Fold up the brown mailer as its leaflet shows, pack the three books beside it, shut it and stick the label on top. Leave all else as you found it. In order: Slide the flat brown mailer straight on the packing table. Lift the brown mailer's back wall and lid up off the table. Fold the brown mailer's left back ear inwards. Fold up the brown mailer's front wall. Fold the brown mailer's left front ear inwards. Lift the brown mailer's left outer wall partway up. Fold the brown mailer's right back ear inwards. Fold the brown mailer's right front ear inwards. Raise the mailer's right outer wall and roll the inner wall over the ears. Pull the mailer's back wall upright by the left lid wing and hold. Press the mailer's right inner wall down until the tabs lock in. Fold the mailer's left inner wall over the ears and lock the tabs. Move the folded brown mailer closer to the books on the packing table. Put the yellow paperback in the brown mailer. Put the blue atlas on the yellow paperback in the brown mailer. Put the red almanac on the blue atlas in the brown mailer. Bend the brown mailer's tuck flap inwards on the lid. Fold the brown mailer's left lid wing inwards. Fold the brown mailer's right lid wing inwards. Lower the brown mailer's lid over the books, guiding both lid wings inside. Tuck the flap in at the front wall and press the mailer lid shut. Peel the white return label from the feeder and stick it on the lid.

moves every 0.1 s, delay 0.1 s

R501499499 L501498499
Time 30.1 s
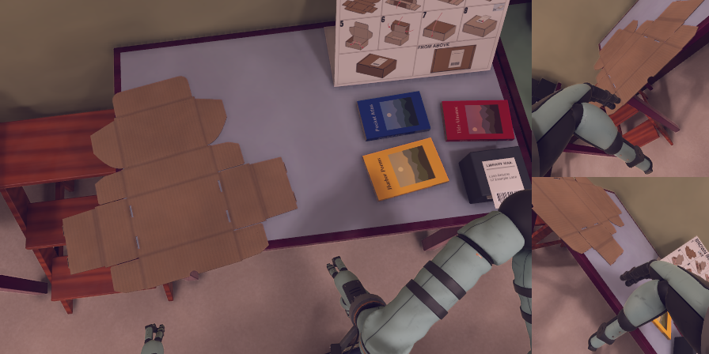C572 R530733266500600500468500595080t513490603i518589604m503590605e596673287 L442740236500600500532500405080t513510603i518411604m503411605e435707141

B501503499
B503511495
B506522489
B509532485
B512541481
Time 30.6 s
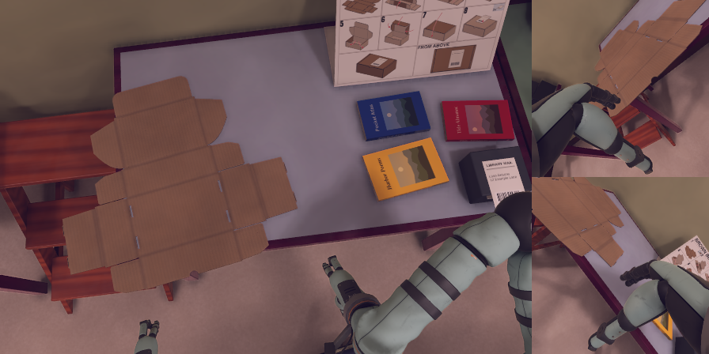C572 R526733266500600500470500596080t513490603i518589604m503590605e593673286 L438739238500600500530500404080t513510603i518411604m503411605e429707143

B514549477
B516555473
R500498499 B518559472
B519561471
B519562470
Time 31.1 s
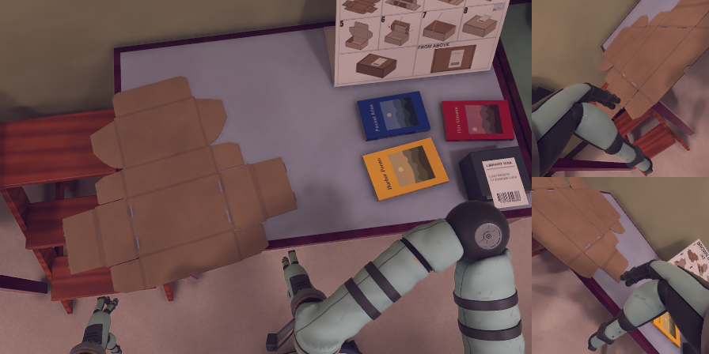C572 R506733269500600500479500598080t513490603i518589604m503590605e574673283 L416740248500600500521500402080t513510603i518411604m503411605e398707156

B518561471
B517557473
B515552475
B513545478
B511537482
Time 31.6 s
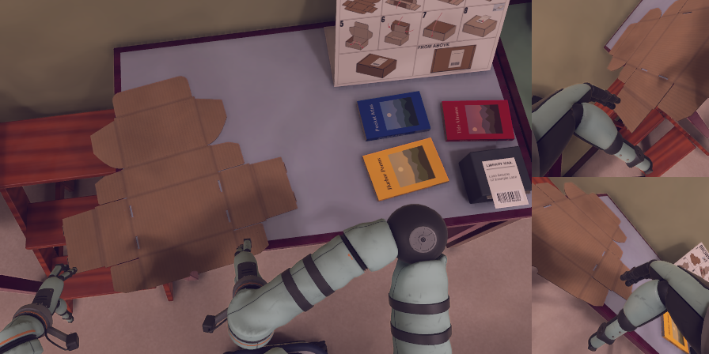C572 R483733275500600500489500599080t513490603i518589604m503590605e553673281 L390740264500600500511500401080t513510603i518411604m503411605e363707174

B508527487
B505517492
B502507497
hold
hold
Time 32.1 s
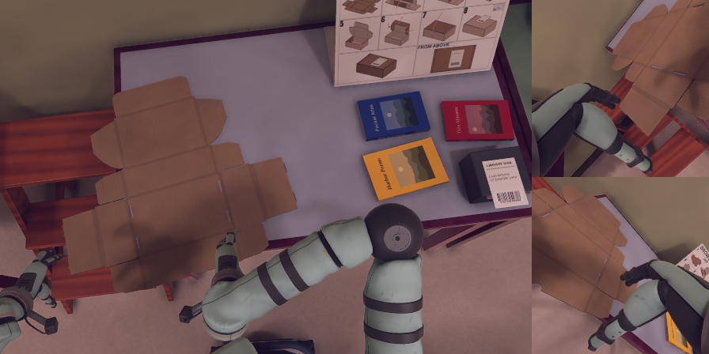C572 R474733278500600500494500600080t513490603i518589604m503590605e544673281 L381740272500600500506500400080t513510603i518411604m503411605e350707182

hold
hold
R499498500 L499498499
R501491498e500480492 L501491498e500490500
R502482497501500500500e499459483 L502482498501500500500e499478499
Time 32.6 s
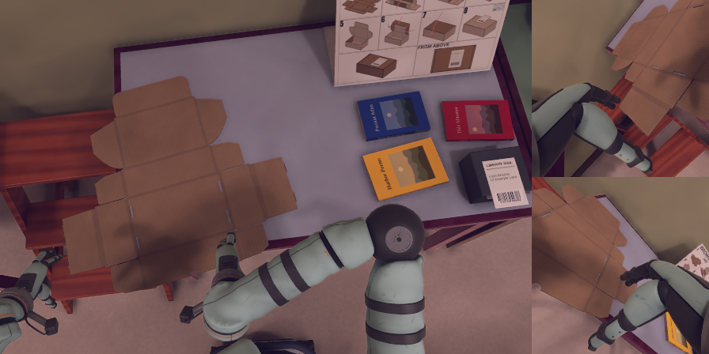C572 R474733278500600500494500600080t513490603i518589604m503590605e544673281 L381740271500600500506500400080t513510603i518411604m503411605e350707182

R502475497e498451479 L502475497e499468499
R502475497e498454480 L501474497e499464500
R501481499e498463484 L501480499e499465502
R501488502e497473488 L501488501e499474503
R501497503499500500500e497485493 L500496502499500501500
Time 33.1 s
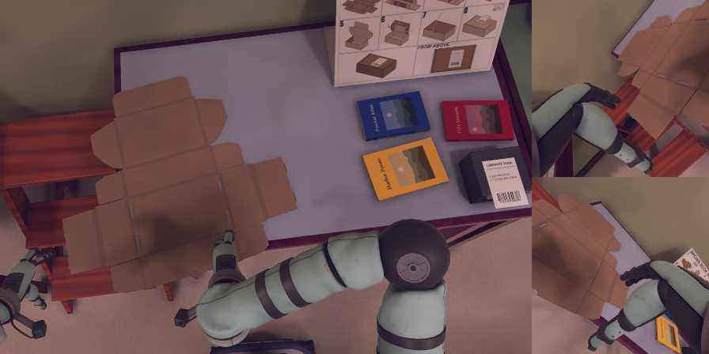C572 R474721277500600501494499600080t513490603i518589604m503590605e542649271 L382728271500600501506501400080t513510603i518411604m503411605e350691181

Re498495497
L501499500500500500500
hold
hold
hold
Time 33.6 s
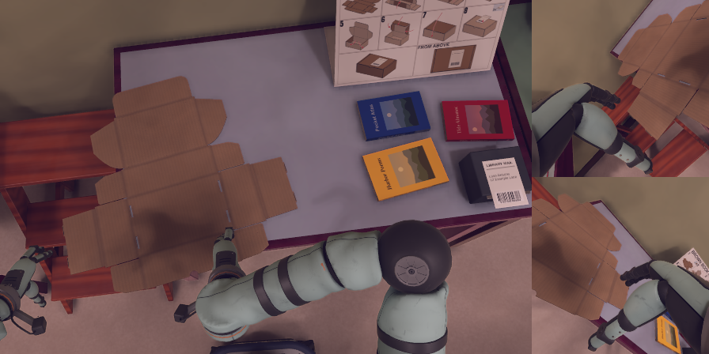C572 R474721278501600500494500600080t513490603i518589604m503590605e542645269 L382728272500600500506500400080t513510603i518411604m503411605e350689182

L498498500501501501500
L490501505502504505500e499510501
Re501501501 L481506510503508510500e500525503
L476513516504512514500e501536508
L477519522504516517500e503544514
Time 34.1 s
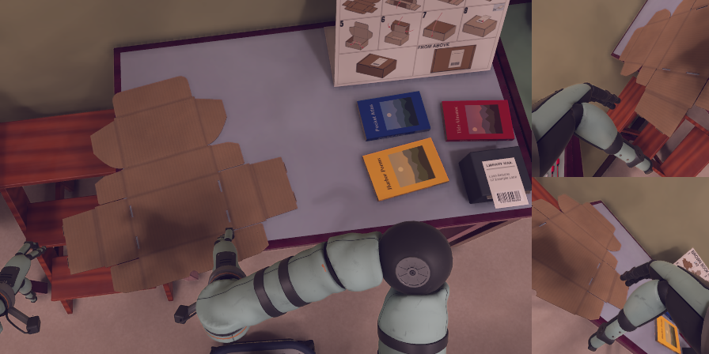C572 R474721278500600500494500600080t513490603i518589604m503590605e542645269 L375731275490599504497503400080t513510603i518411604m503411605e350694182

L484524528503520520500e507549523
L496528535502524522500e511551532
L509526539501526523500e515546539
L519521539501525521500e517538541
L523514535501523518500e517528537
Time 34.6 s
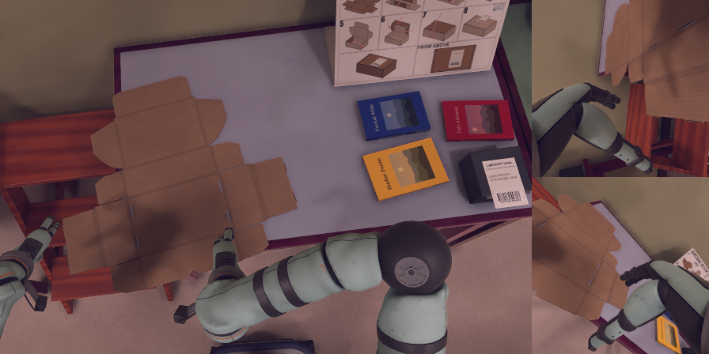C572 R474721278501600500494500600080t513490603i518589604m503590605e542645269 L370745294458589518455497411080t513510603i518411604m503411605e354719196

L520508526501517514500e514519529
L513502514501509508500
L506499504501504503500
hold
hold
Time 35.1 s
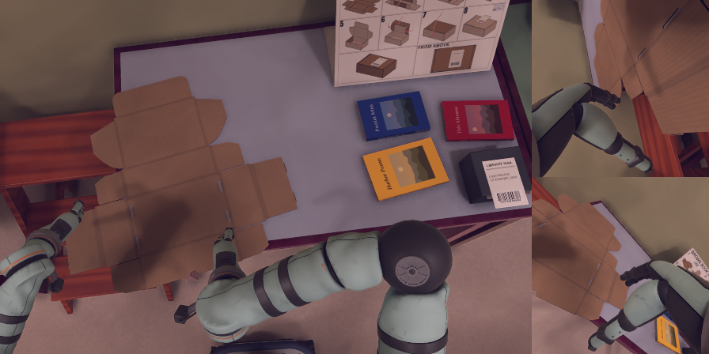C572 R474721278501600500494500600080t513490603i518589604m503590605e542644269 L377749304448580529438488422080t513510603i518411604m503411605e360728209

hold
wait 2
L501497498
L501496498
hold
hold
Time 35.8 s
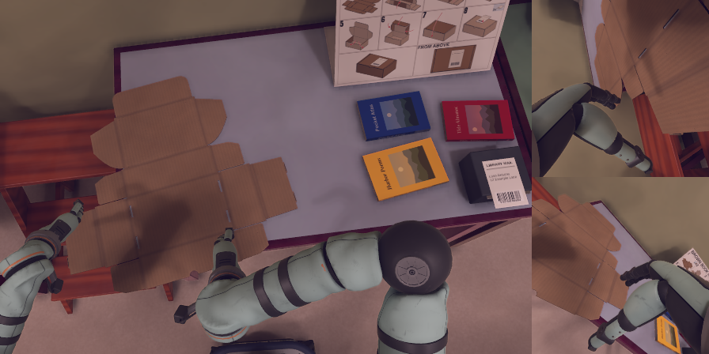C572 R474721278501600500494500600080t513490603i518589604m503590605e542644269 L377748304448580530438489422080t513510603i518411604m503411605e360727208

hold
R501499498499500501500
R499502496497501502500
R495506492493502505500e501506504
R489511487488503508500e499510506
R485514481482504512500e501515508
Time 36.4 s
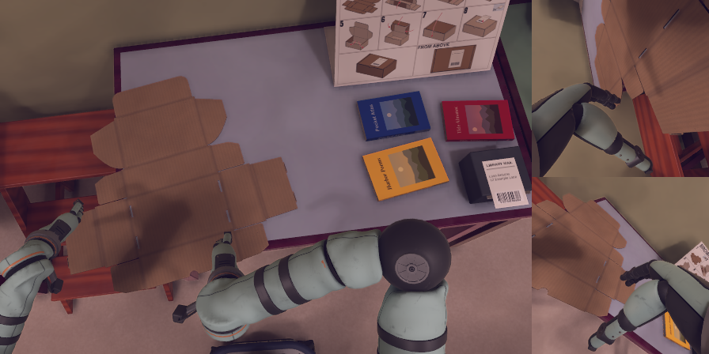C572 R472723275495600492496508600080t513490603i518589604m503590605e542646269 L377748304448580530438489422080t513510603i518411604m503411605e360727208

R480515475476507515500e505520511 L501498499
R475514469470510519500e503526512
R468509466465514522500e506530514
R463500466459519525500e506534513
R459490470454524527500e507537512
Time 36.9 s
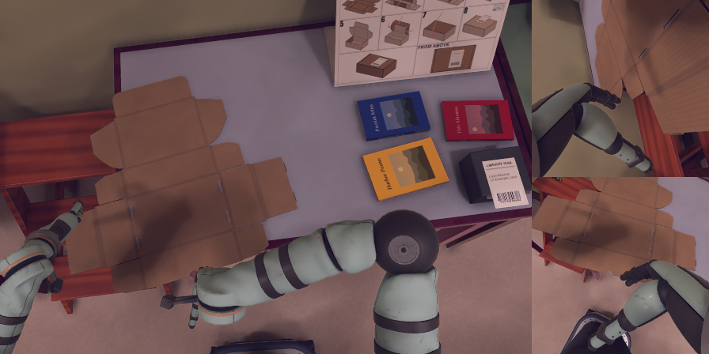C572 R458730261464580452502552585080t513490603i518589604m503590605e543657275 L377748304448580530438489422080t513510603i518411604m503411605e360727208

R456477479449529528500e508541511
R457467495444534529500e511548510
R461461516440538529500e511551507
R469462541437542528500e511552504
R482470564435545527500
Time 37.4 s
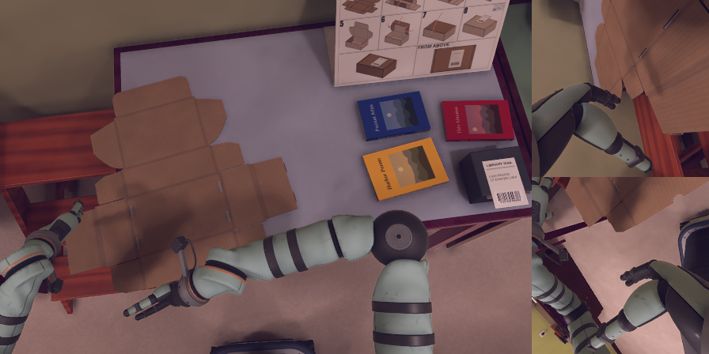C572 R431712258409480465482598493080t513490603i518589604m503590605e546679280 L377748304448580530438489422080t513510603i518411604m503411605e360727208

R498483582434547527500
R515494594437549528500
R530499597443550529500
R542500593449549529500e500547488
R553505584454548526500e496543487
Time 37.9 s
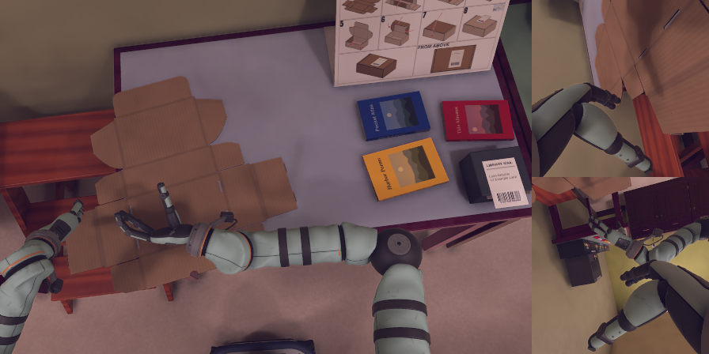C572 R437705310452466581413527459080t513490603i518589604m503590605e551705279 L377748304448580530438489422080t513510603i518411604m503411605e359727208

R562518570456546522500e494538487
R566533553457542517500e493535486
R564543535459537513500
R557548518461531510500
R549548504464525507500
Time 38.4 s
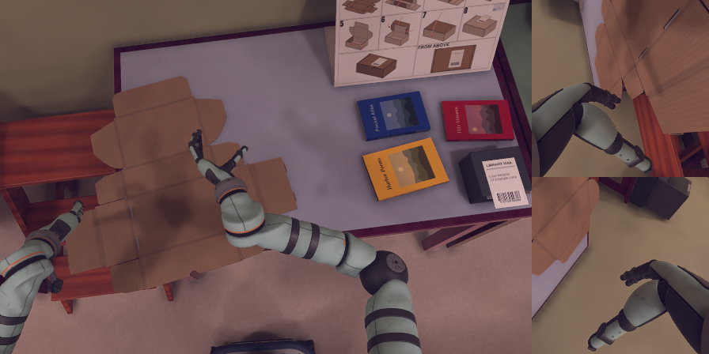C572 R472724341526539588406490532080t513490603i518589604m503590605e550724271 L377748304448580530438489422080t513510603i518411604m503411605e360727208

R541543495469520504500e494521488
R533536491474515503500e494518489
R525528490479510503500e496512492
R518519491484507502500e497507495
R510511493490504501500e497504497
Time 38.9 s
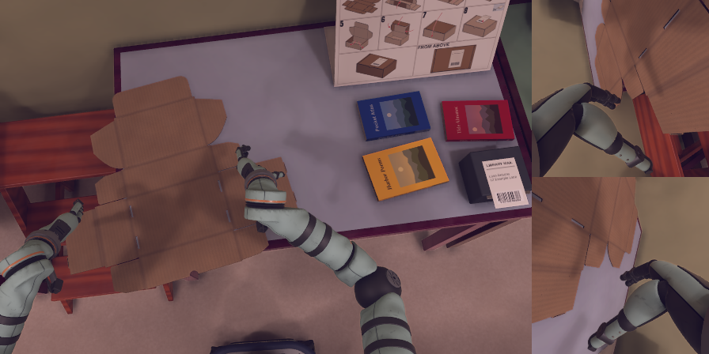C572 R491746337542577547420508559080t513490603i518589604m503590605e549735265 L377748304448580530438489422080t513510603i518411604m503411605e360727208

R505503496496502500500
R502499499
hold
R501498499
R501499499
R499509506 L499509506
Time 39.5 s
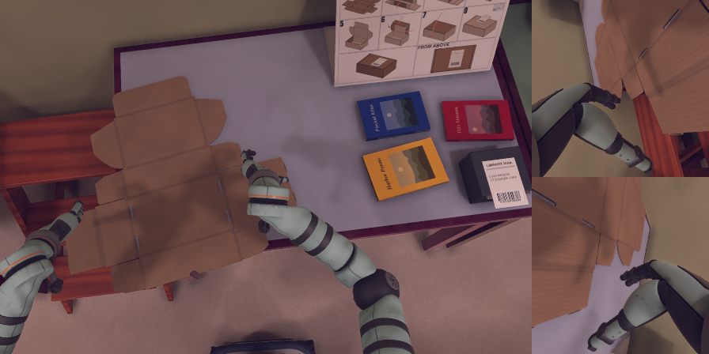C572 R493749335543580541421511561080t513490603i518589604m503590605e548736264 L377748304448580530438489422080t513510603i518411604m503411605e360727208

R496524516 L496524517500499500500
R494530520 L494530521
R494529518 L494530519
R496521510 L497522511
R500514502 L501514503
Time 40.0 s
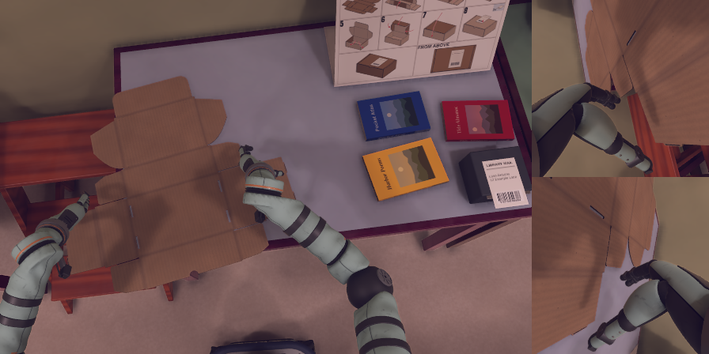C572 R490762344544580541422512561080t513490603i518589604m503590605e545735265 L374762313448580529439488422080t513510603i518411604m503411605e364733213

R501511498 L502510499
R501510498 L502510498
R500506499 L501507499
hold
R500499499
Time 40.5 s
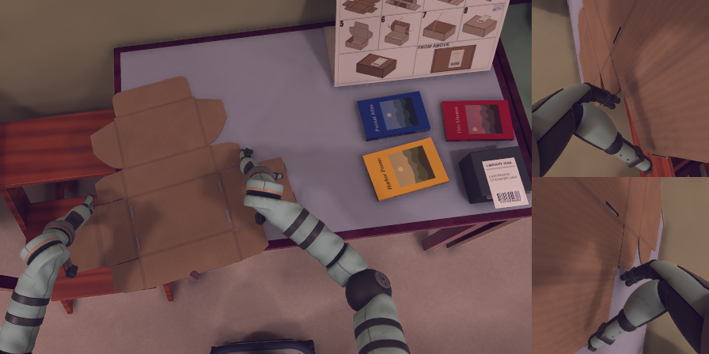C572 R490768344544580541421511561080t513490603i518589604m503590605e544736264 L374768313448580529439489422080t513510603i518411604m503411605e366736213

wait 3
R501498499 L501498499
R502497498
R502496498
hold
hold
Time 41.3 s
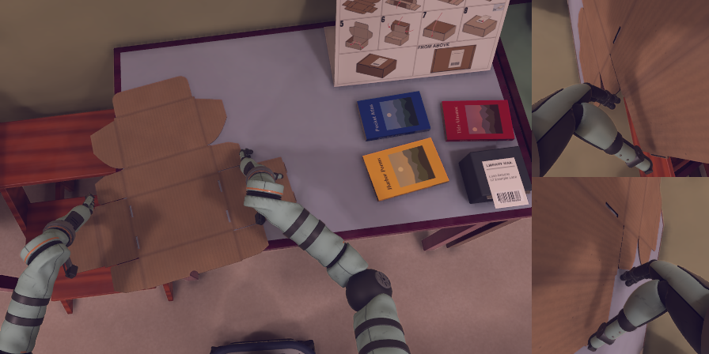C572 R490768344543580541421511561080t513490603i518589604m503590605e544736264 L374768313448580529439489422080t513510603i518411604m503411605e366736213

R501499499 L501499499
R501501499 L501501499
R501503499 L501502499
hold
L501499499
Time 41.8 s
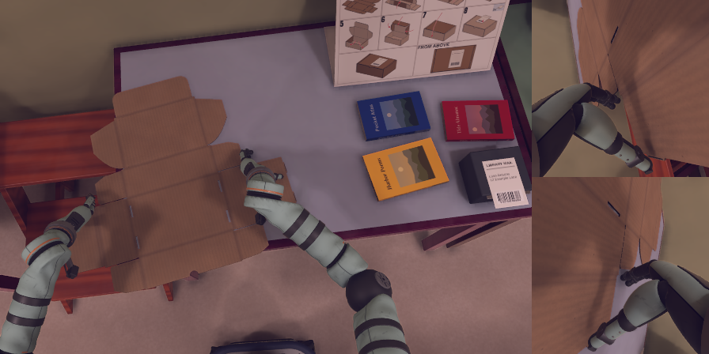C572 R490769344543580541421511561080t513490603i517589604m503590605e544736264 L375769313448580529439489422080t513510603i518411604m503411605e367737212

hold
hold
R499499493i501500500 L505497496
R500499488 L511495493e504506498
R513499486 L520495495
R528499486 L528496498
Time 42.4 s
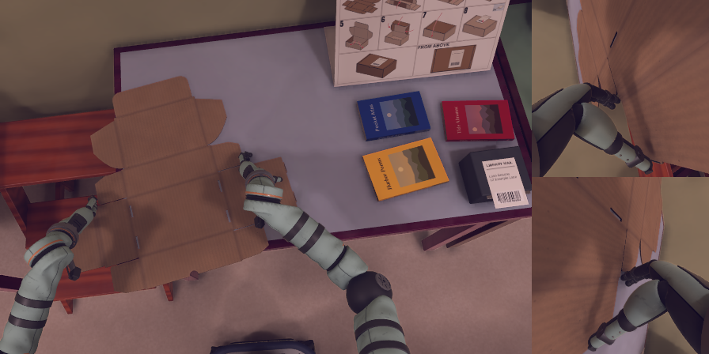C572 R490769341543580541421511561080t513490603i517590604m503590605e545738263 L377769312448580529439489422080t513510603i518411604m503411605e367738212

R535499487 L532497501
R536499487 L532497501
R535499487i501498501 L531498501500501500500
R535499487 L531499501
R534499487 L531500500
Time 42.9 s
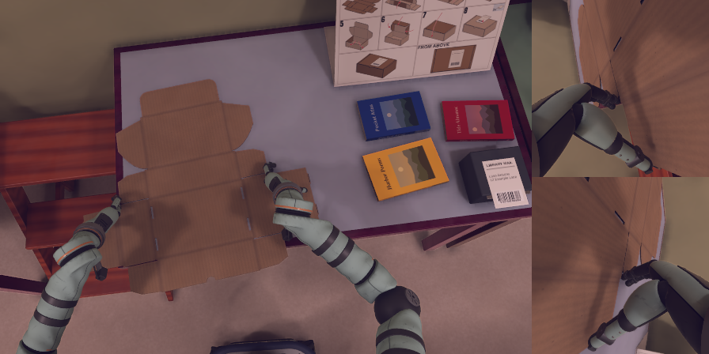C572 R505769335543580542421511560080t513490603i518590604m503590605e561743255 L391768312448580529439489422080t513510603i517412604m503411605e373743216

R534499487i501497501 L531501500i501499500
R534499486e529497486 L532501501i501498499
R532499488 L530500501
R520500493 L519500500i503497499
Li503495499
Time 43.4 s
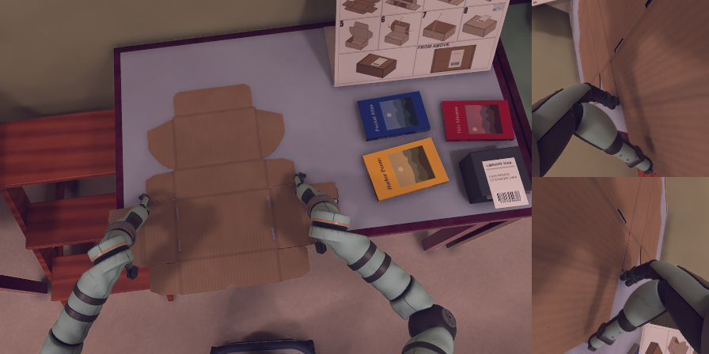C572 R525768327543580542421511561080t513490603i518589604m503590605e577743247 L409769313448580530439489422080t513510603i516414605m503411605e382748222

R500499499 Li504494498
hold
Li504495498
Li504496499 B494500500
B484499500
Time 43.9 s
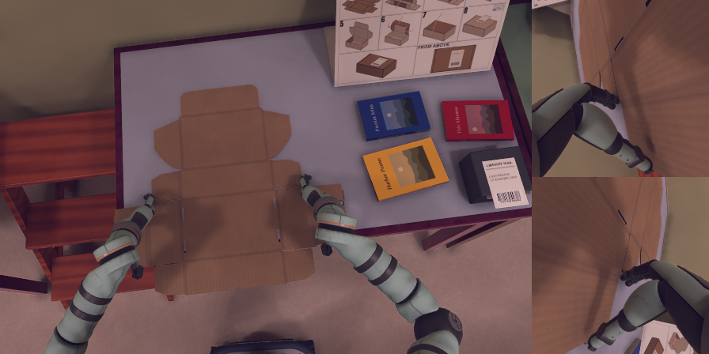C572 R527768327543580542421511561080t513490603i518589604m503590605e578743246 L411769313448580530439490422080t513510603i517411604m503411605e383748222

B480499500
Li506502501 B487499500
Ri502498500 Li504503501
Ri501500500 Li501503501
Ri499502500
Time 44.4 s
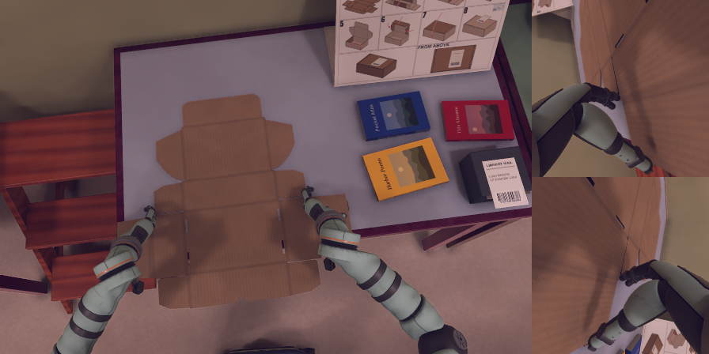C572 R528768319543580542421511561080t513490603i519587605m503590605e579743239 L412768305448580530438490422080t513510603i521408603m503411605e384748216

Li501502501
Ri501502499 Li501502501
Ri501502499 Li501503501
Li501504501
Ri502503499
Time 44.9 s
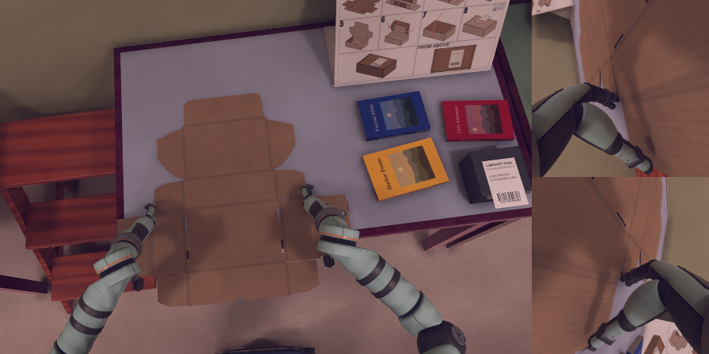C572 R527769320543580541421511561080t513490603i517587605m503590605e579743240 L412769307449580530438490422080t513510603i518409603m503411605e384748216

Ri502504499 Li501505501
L500498499500500500500t500499500i500507503m500501500
R496490497500498500500 L499489502499499498500t500494501i500514503m500507500
R492479494499496501500i502503499 L497478506498497495500t500488501i499516502m500512500
R484481484498493503500i500501500 L497478507497495492500t500486501m500512500
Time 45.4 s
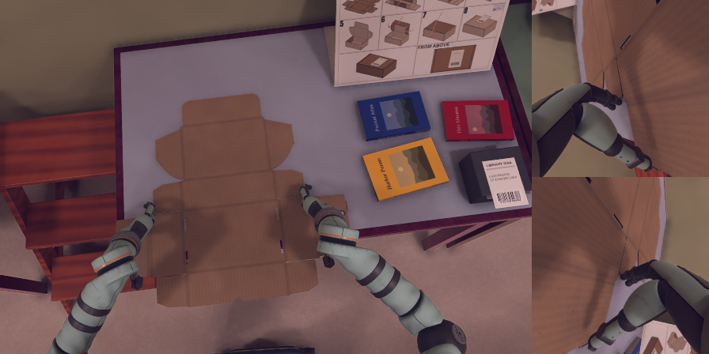C572 R526766320542580542420511559080t513490603i519590604m503590605e579742240 L412766308451582529439491422078t513507604i518419606m503414605e384748217

R475491473497489504500i499499500 L499487506495493488500t500495501i500498500m500501500
R470498467497487504500i499498501 L500492506494491486500t500488500i500504500m500503500
R469500465497486504500 L500494507494491485500t500497500i500501499m500503500
R469500465497486505500 L499496507495491485500i500501499m500505500
R469500466497486505500 L499495507495491486500t500500499i500498500m500501500
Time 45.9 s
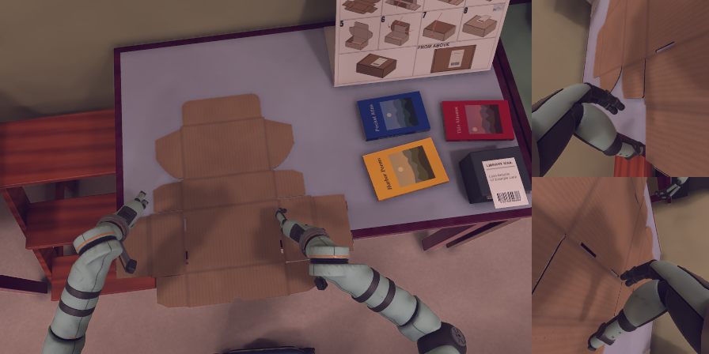C572 R511763304526585546408507539080t513490603i518590604m503590605e580743239 L412761312470594514449497414055t513493605i518427606m504424605e386745223

R469501466496486504500 L499495506495491486500t500486499i500508500m500505500
R469500466496486504500 L500495507495492485500t500501500i500501500m500501500
R469500466496486505500 L500495507494492485500i500500499m500502500
R469501466497486505500 L499495506494491486500i500497500
R474507469499488504500 L499496506495491486500i500499500
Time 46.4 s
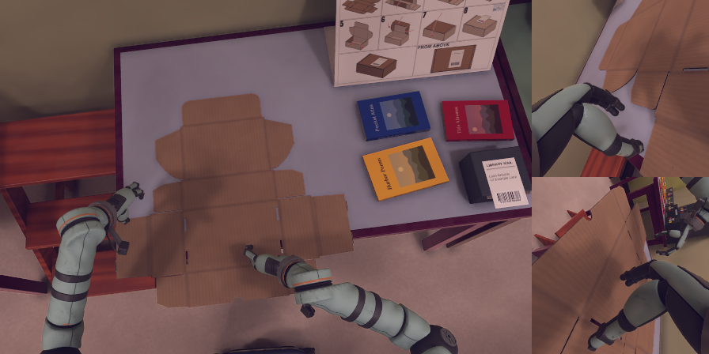C572 R493764286507589545401501514080t513490603i518589604m503590605e576746237 L413759315496600500464499407053t513492605i518427605m504427605e388743228

R481515474502491503500 L499496506495491485500
R489517483505495502500e496514480 L499495506495491485500
R496513493507498501500e498512482 L499496506495492486500
R500510499508499500500 L500496506495492486500
R501509500508500499500 L500496506495491486500
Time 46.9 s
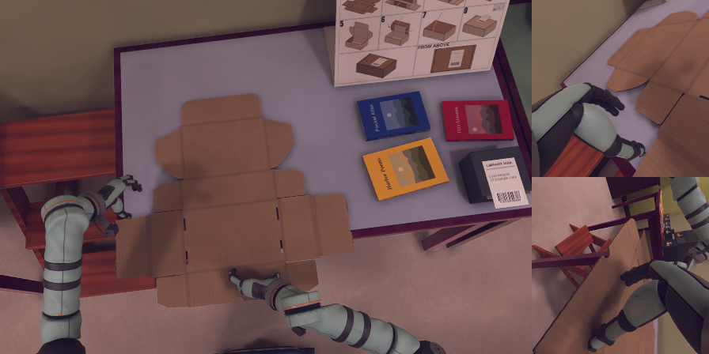C572 R485770277498586550400497502080t512489603i518589604m503590605e574753229 L413758319522597492478497402055t513494605i518427605m504427605e389742232

R501506500506500500500 L499496506495491485500
L499497506494491485500
L500497506494491486500e507498507
L500497506495491486500
L499497505495491486500
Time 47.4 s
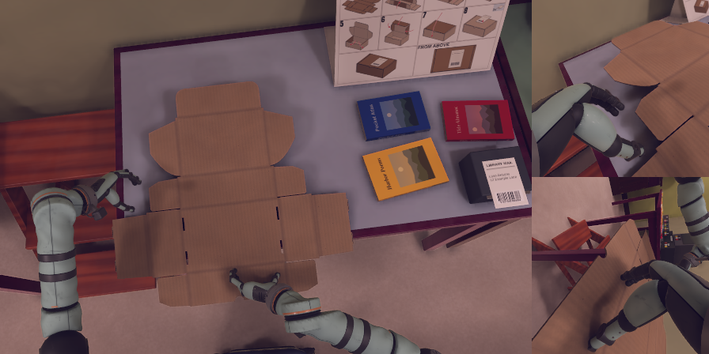C572 R485773277498582557400496501080t513489603i518590604m503590605e574754225 L413756323553584488495489401055t513494605i518427605m504427605e391740235

L500497505495492485500
L500497505495492485500
L500497506494491486500
L500497506494491486500
Ri500499500 L500497505495491486500
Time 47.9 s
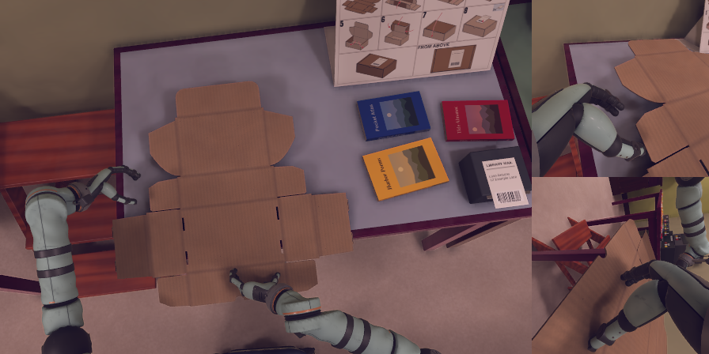C572 R485773277498582557400496501080t513489603i518590604m503590605e574754225 L414755326576565491507478403055t513494605i518427605m504427605e393740237

L500497504495491486500
L501497504495491485500
Ri500498501 L501497505495491485500
L501498505494492486500
L500498505494492486500
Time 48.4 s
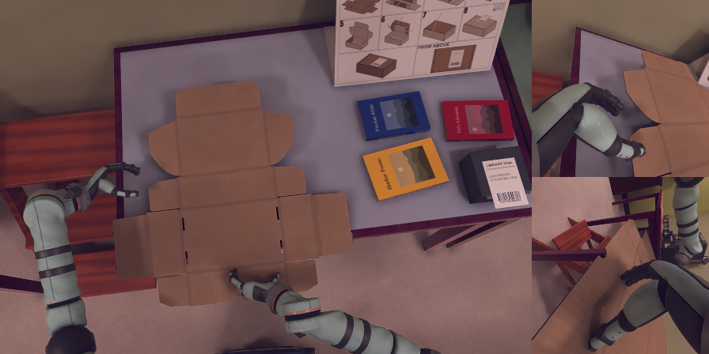C572 R485773277498582557400496501080t513489603i518590604m503590605e574754225 L414753330592540500515465407055t513494605i518427605m504427605e395740237

L501497505495491485500
L504502504496492485500
L507509503497494485500
L516514502498497486500
L527516502500499489500
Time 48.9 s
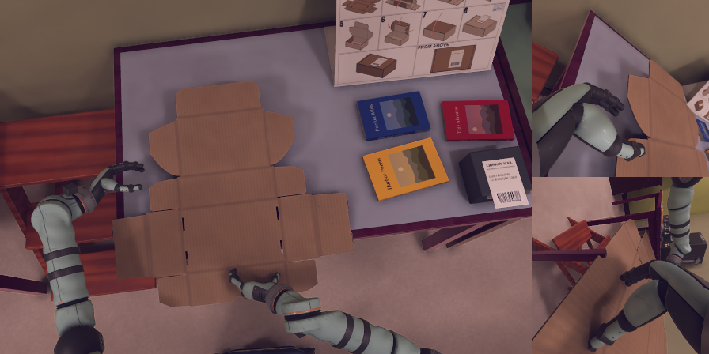C572 R485773277498582557400496501080t513489603i518589604m503590605e574754225 L416755333599512510514453413055t513494605i518427605m504427605e398742237

L538511503501499493500
L546503504
L535498502e521506501
L515497500
Ri500498501
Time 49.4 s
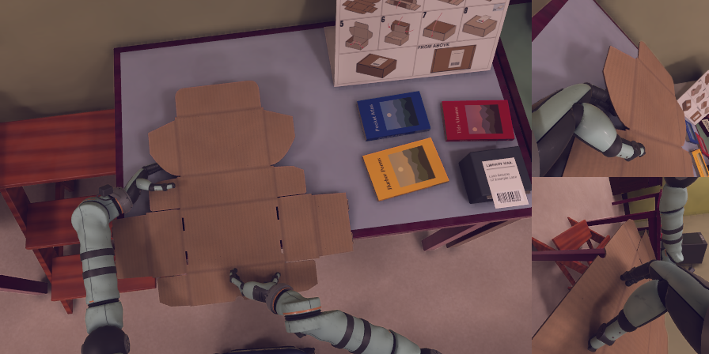C572 R485773277498582557400496501080t513489603i518589604m503590605e574754225 L435759335599504511511452413055t513494605i518427605m504427605e409747237

hold
hold
R500499499
R500496501502500499500 L500499499
R499486506507500499500 L501503499
